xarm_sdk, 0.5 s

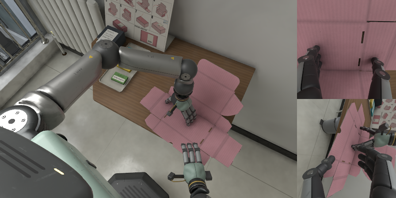R 402 -73 72, 58 59 -57, 39 41 82, 60, tips 0 -39 145, 23 38 147, 0 38 147, -23 38 147. L 547 89 18, -1 0 -100, 0 100 0, 126, tips 0 75 145, 23 -75 147, 0 -75 146, -23 -75 146. Base. Camera 185 -116 913, 31 35 -88, 68 -73 -6
right.set_servo_cartesian([402.0, -73.5, 71.7, 124.5, 0.3, 135.8])
right.set_gripper_position(404)
right.move_thumb(0.0, -39.5, 144.7)
right.move_index(23.0, 38.1, 146.5)
right.move_middle(0.0, 38.1, 146.5)
right.move_ring(-23.0, 38.1, 146.5)
left.set_servo_cartesian([546.9, 88.8, 17.6, -179.9, -0.4, 179.7])
left.set_gripper_position(850)
left.move_thumb(0.0, 75.5, 144.8)
left.move_index(23.0, -74.6, 146.6)
left.move_middle(0.0, -75.0, 146.4)
left.move_ring(-23.0, -74.7, 146.4)
base.move(0.0, 0.0, 0.0)

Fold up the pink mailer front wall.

right.set_servo_cartesian([382.2, -16.8, 55.7, 124.8, -0.1, 124.8])
right.set_gripper_position(406)
right.move_index(23.0, 38.2, 147.0)
right.move_middle(0.0, 38.2, 147.0)
right.move_ring(-23.0, 38.2, 147.0)
left.set_servo_cartesian([546.8, 89.7, 12.8, -180.3, -0.4, 179.8])
left.move_thumb(0.0, 75.8, 145.0)
left.move_index(23.0, -73.8, 147.0)
left.move_middle(0.0, -73.0, 146.3)
left.move_ring(-23.0, -74.3, 147.0)
base.move(0.0, -0.1, 0.0)
